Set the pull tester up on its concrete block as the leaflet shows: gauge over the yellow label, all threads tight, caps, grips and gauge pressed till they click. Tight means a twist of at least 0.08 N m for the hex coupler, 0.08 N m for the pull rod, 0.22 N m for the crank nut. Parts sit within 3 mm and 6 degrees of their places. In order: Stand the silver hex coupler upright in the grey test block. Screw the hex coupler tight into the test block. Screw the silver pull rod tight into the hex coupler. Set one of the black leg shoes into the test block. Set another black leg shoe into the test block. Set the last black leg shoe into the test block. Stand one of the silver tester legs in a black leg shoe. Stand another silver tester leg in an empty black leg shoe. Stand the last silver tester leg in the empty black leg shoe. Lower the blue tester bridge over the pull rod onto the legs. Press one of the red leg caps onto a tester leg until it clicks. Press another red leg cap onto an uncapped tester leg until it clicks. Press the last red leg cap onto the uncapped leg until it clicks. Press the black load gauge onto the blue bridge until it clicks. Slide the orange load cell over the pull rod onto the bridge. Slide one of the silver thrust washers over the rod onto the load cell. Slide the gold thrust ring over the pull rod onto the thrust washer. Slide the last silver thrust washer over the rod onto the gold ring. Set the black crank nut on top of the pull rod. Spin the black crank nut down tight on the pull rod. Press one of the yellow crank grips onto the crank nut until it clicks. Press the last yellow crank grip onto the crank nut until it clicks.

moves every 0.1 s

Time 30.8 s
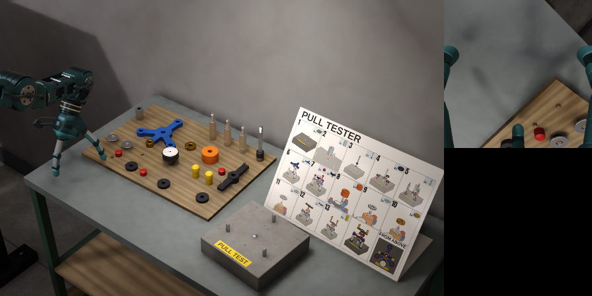C537 R385805643500600500550500587148t500416653i573542653m427542653e366722604

hold
R501499501500498500500t500506500i495497500m505497500
R503497502501495500500t500512500i490494500m510494500
R506494505502490500500t500511500i490494500m510494500
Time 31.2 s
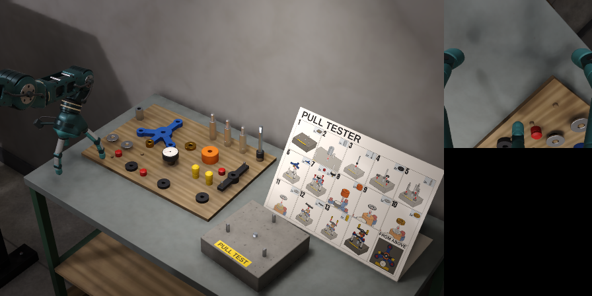C537 R386804643500600501545499589134t500425653i565538653m435538653e366721604

R510491508503484499500t500509500i491495500m509495500
R514485513504476499500t500506500i491495500m509495500
R516479515504469499500t500505500i491495500m509495500
R517475516503465499500t500505500i491495500m509495500
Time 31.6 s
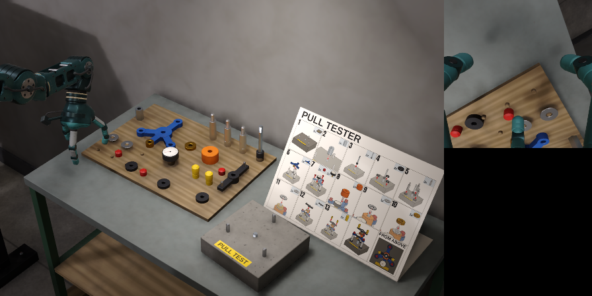C537 R392797649499600506509494599112t500433653i555532653m445532653e366719606

R518472516501462499500t500507500i491495500m509495500
R518469516500461499500t500508500i491495500m509495500
R518468515499460498500t500508500i490494500m510494500
R519469516499460498500t500508500i490494500m510494500
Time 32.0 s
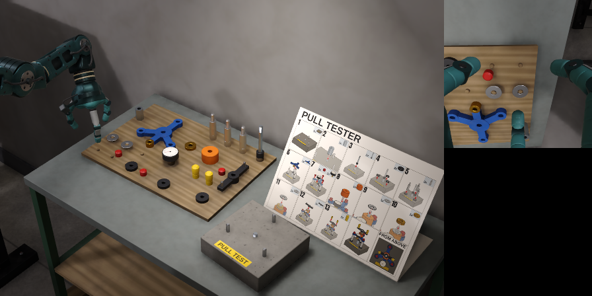C537 R400784655497600505454494589090t500442653i544525653m456525653e365715609

R520469517499460498500t500508500i490494500m510494500
R520469518499460498500t500508500i490494500m510494500
R519470517498460498500t500508500i489494500m511494500
R518471517498460499500t500511500i489494500m511494500
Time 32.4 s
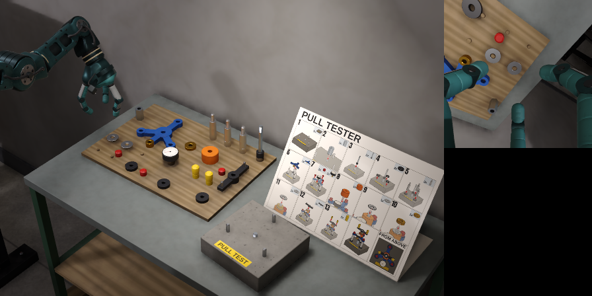C537 R407773662497600502416496555068t500451653i533519653m467519653e366712611

R518470517499460500500t500512500i490494500m510494500
R518471515500461499500t500513500i495497500m505497500
R517472514500463499500t500513499i496498499m504498499
R515475512500468499500t500505499i493496498m507496498
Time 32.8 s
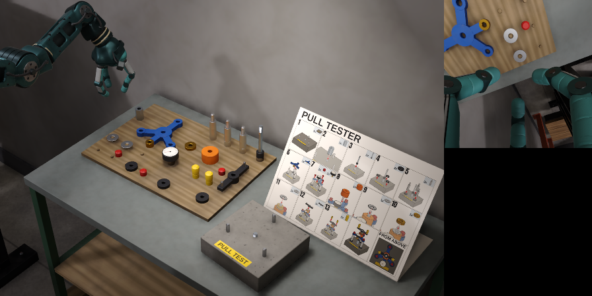C537 R415759669498600499400497495042t500468653i524514653m476514653e368709611

R513478511501474498500t500514495i480489491m520489491
R510484508502481498500t500504500i501500500m499500500
R506490505501487499500t500509498i493496497m507496497
R503495503501493499500t500497502i511506504m489506504
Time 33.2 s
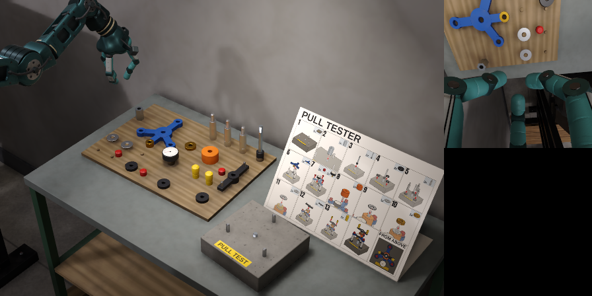C537 R419753672500600500405500470024t500477651i516509650m484509650e371707610

R501498501
Rt500496502
hold
hold
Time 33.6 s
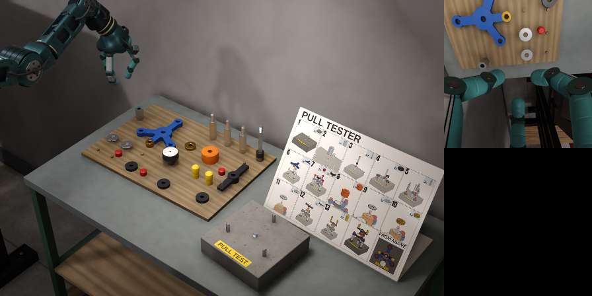C537 R419753672500600500405501469038t500473652i523514652m477514652e371708610

B505500501
B518500503
B534500506
B547500508
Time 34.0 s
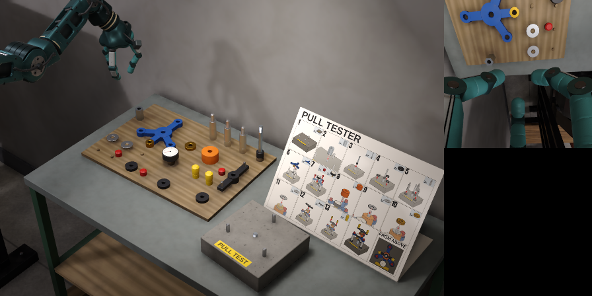C537 R421752680501600501405501469038t500473652i524514652m476514652e374708616

B553500510
B552501510
B543500509
B529500504
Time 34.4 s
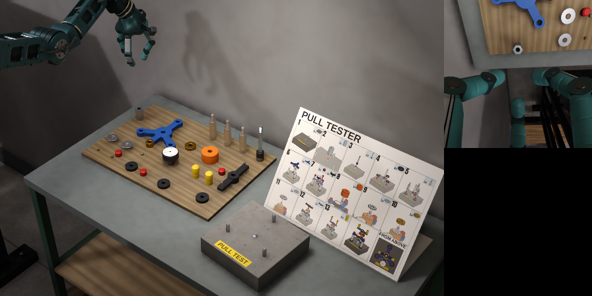C537 R428754702500600500406500466038t500473652i524514652m476514652e381708636

hold
hold
hold
hold
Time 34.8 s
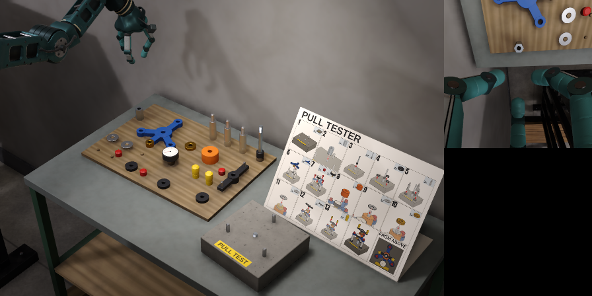C537 R428752702501600501406501466038t500473652i524514652m476514652e382708639

hold
hold
hold
hold
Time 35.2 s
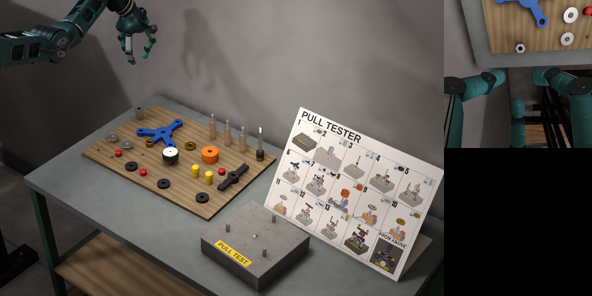C537 R429754703500600500406500466038t500473652i524514652m476514652e382708639

hold
hold
hold
R501503501
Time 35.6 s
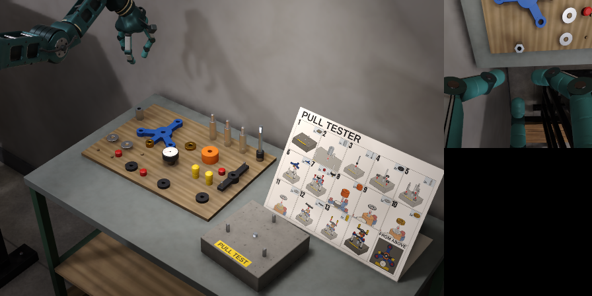C537 R428753702500600500406501466038t500473652i524514652m476514652e382708639

R500508501e500507500
R500513500e500514500
R499519499e500520500
R500523500e500521500
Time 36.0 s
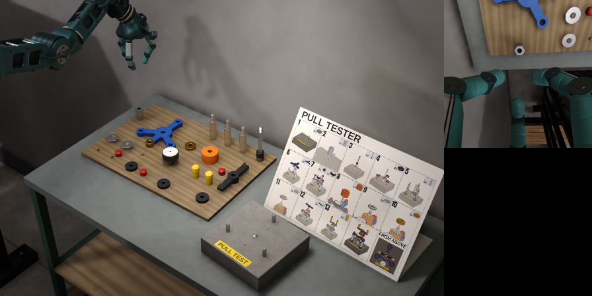C537 R428758703500600500406500466038t500473652i524514652m476514652e382713639

R500527500e500523499
R500524501e500522500
R500521500e500522500
R500520500e500521500
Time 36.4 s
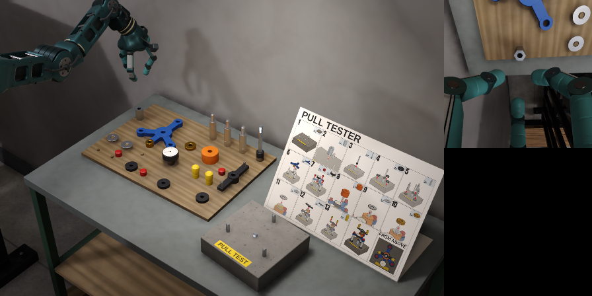C537 R428770703500600500406500466038t500473652i524514652m476514652e382722638

R500521500e500521500
R500521500e500521500
R500520500e500521500
R500520500e500521500
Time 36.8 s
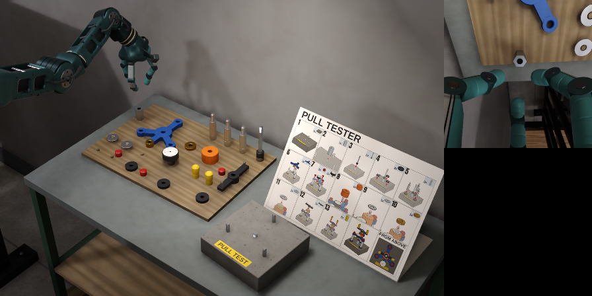C537 R428778703500600500406500466038t500473652i524514652m476514652e382731638

R500521500e500521500
R500521500e500521500
R500521500e500521500
R500520500e500521500
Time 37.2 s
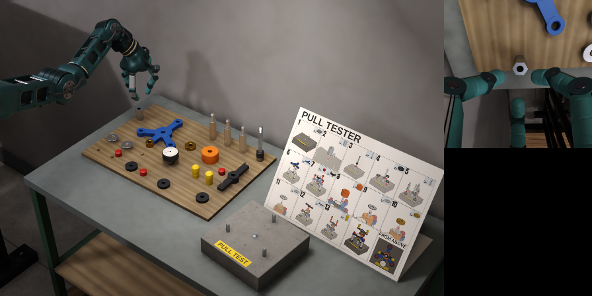C537 R428788703500600500406500466038t500473652i524514652m476514652e382740638

R500516500e500520501
R500510500e501515501
hold
hold
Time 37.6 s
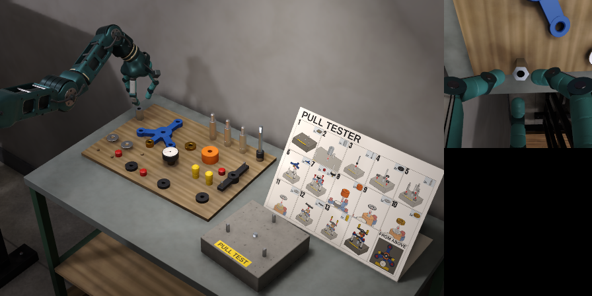C537 R428791703500600500406501466038t500473652i524514652m476514652e382746639

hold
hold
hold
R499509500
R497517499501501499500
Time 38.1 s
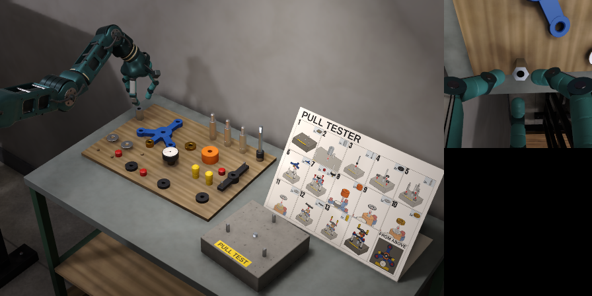C537 R428792703500600500406500466038t500473652i524514652m476514652e382746638

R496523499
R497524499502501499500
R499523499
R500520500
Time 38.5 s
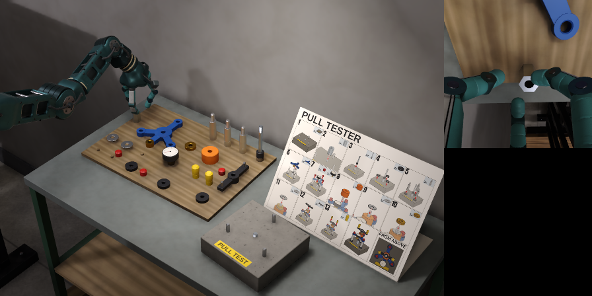C537 R427800702502600502406503467038t500473652i523513650m476514652e381751637

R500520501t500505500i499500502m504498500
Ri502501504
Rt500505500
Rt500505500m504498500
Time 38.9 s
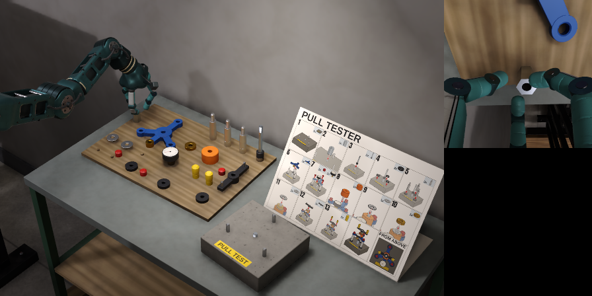C537 R427800701502600502405503467031t500477652i521512648m480512652e381751637

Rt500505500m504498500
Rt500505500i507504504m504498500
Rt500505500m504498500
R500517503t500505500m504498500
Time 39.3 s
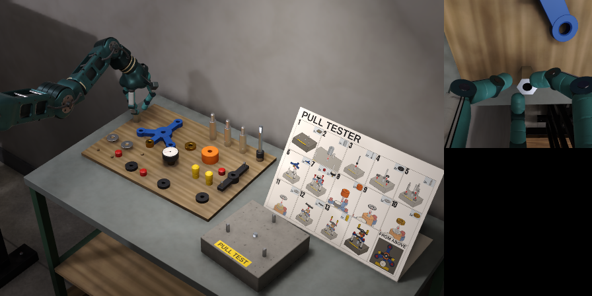C537 R427801702502600502406503467024t500484653i522513647m484509652e381751637

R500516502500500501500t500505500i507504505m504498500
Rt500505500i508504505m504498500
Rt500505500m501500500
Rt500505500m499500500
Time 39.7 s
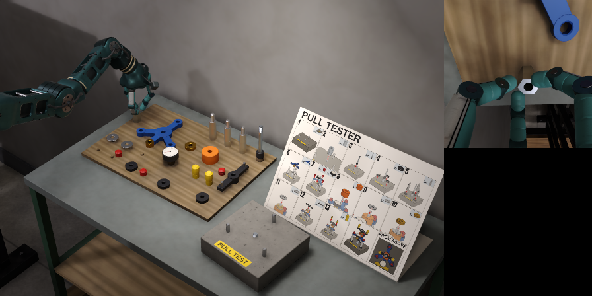C537 R427801702502600502406503467019t500490653i523513647m487508653e381750637

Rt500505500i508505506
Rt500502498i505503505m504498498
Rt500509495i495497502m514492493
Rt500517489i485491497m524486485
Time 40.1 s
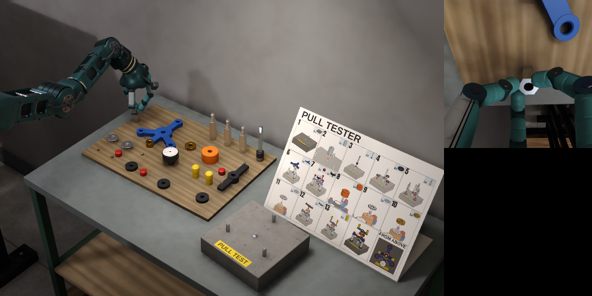C537 R427801702502600502406503467014t500494651i523513647m489507651e381750637

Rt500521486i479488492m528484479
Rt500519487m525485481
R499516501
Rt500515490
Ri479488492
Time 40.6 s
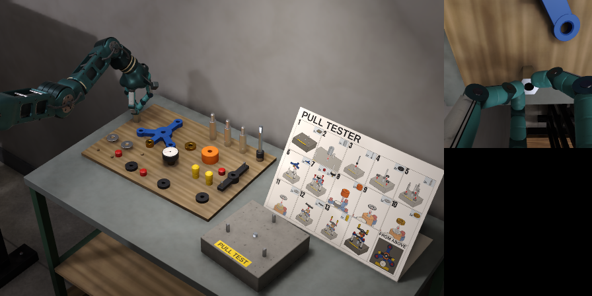C537 R427801702502600502405503468009t500500648i523513647m491505651e381750637

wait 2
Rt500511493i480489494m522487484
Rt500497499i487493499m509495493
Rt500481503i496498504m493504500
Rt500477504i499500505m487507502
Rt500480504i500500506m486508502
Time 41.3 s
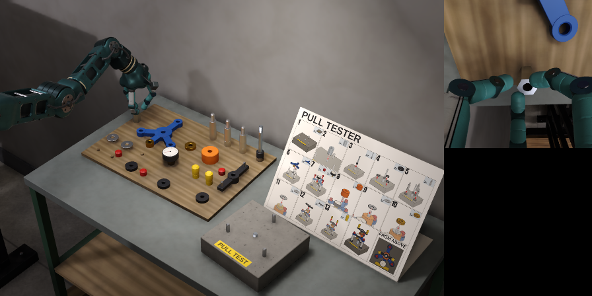C537 R427801702502600501405503468021t500484651i521512647m486508650e381750637

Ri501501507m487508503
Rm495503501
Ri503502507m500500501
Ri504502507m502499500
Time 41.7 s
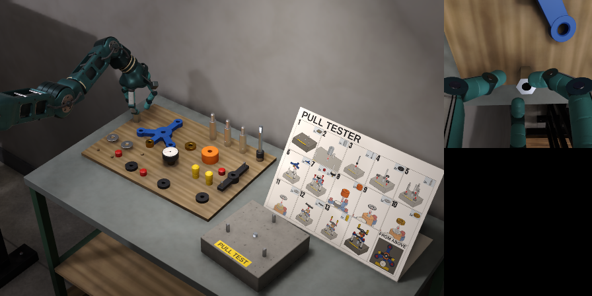C537 R427800701502600501405503467034t500474652i520512650m476514653e381750637

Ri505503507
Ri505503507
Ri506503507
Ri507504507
